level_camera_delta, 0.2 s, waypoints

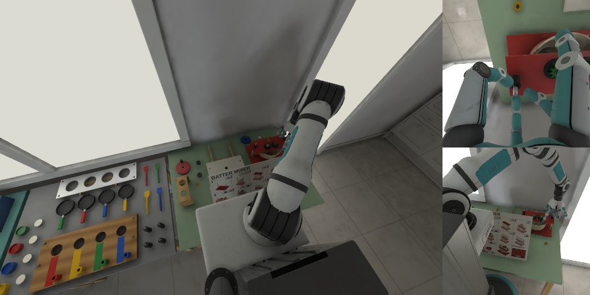R 426 841 645, -1 100 -1, -74 0 67, 27, tips 0 -22 132, 96 -31 142, 13 17 132, -12 18 131, -96 -32 141. Base. Camera 1795, 0 83 56, 100 0 0

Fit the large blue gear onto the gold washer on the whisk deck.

R480470507500506500501t500500501i515495489m500500500r499500501l487496490
